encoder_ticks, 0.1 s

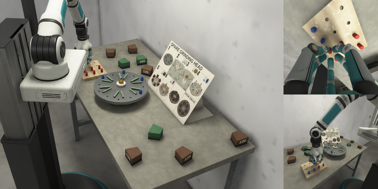R joints -91 59 82 0 39 149, 54 608 93, 0 -1 -100, 52 -86 1, 23, tips 0 -19 147, 19 -6 147, 11 16 147, -12 16 147, -19 -6 146. Torso joints 822. Base. Camera 475 -1098 1082, -3 81 -58, 100 5 2
1018,2721,2981,2048,2494,3747,23,0,-19,147,19,-6,147,11,16,147,-12,16,147,-19,-6,146,822,0,0,2048

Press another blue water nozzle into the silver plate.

983,2801,2847,2049,2540,3758,24,0,-19,146,19,-6,146,11,16,147,-12,16,146,-20,-7,147,822,0,0,2048
